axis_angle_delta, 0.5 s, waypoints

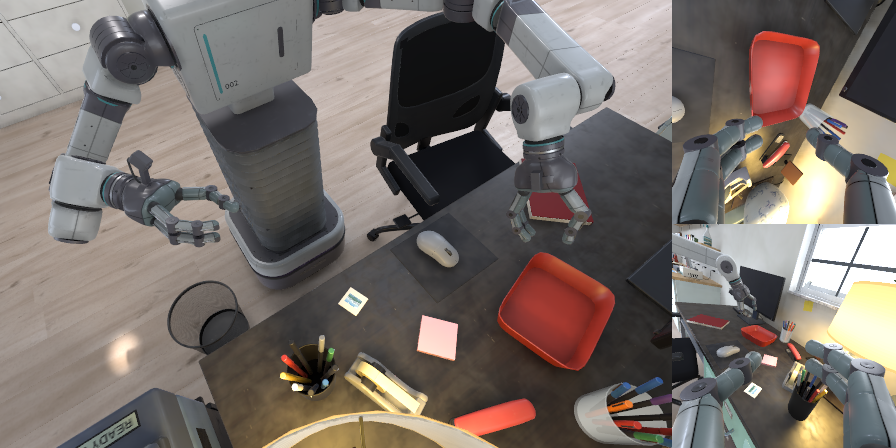R 559 -259 1071, 75 66 -11, 65 -69 33, 48, tips 0 -33 146, 12 31 147, -12 31 147. L 846 231 955, 58 -11 -81, 80 29 53, 48, tips 0 33 146, 12 -31 147, -12 -31 147. Camera 918 -262 1489, -49 29 -83, 55 83 -4

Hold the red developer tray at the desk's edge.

right position: 0.1 0.0 -1.3; rotation: 0.23 0.62 -0.75 0.1; gripper: 4.8; thumb: 0.0 0.0 0.0; index: 0.0 0.0 0.0; middle: 0.0 0.0 0.0
left position: 0.0 0.0 -1.5; rotation: 0.67 -0.01 -0.74 0.7; gripper: 4.8; thumb: 0.0 0.0 0.0; index: 0.0 0.0 0.0; middle: 0.0 0.0 0.0
